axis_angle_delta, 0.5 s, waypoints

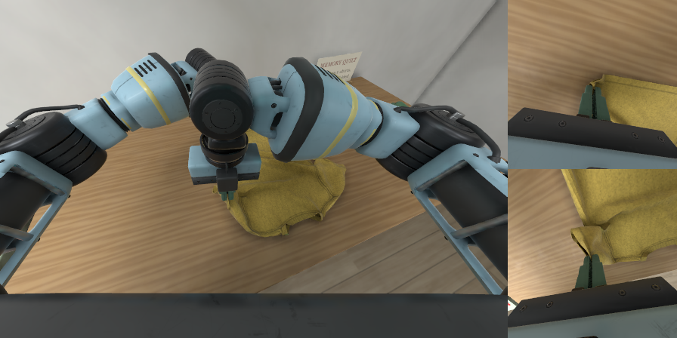R 394 57 910, -4 9 -100, 17 -98 -10, 3. L 659 131 855, 14 10 -98, 36 -93 -4, 4. Base. Head 0 52. Camera 213 0 1226, 62 0 -79, 0 -100 0

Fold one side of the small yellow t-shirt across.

right position: 1.7 -4.6 1.8; rotation: 0.49 0.06 0.87 8.1; gripper: 0.5
left position: 0.8 -2.1 0.8; rotation: 0.94 -0.33 0.11 3.6; gripper: 0.0
base: 0.0 0.0 0.0
head: 0.1 0.0
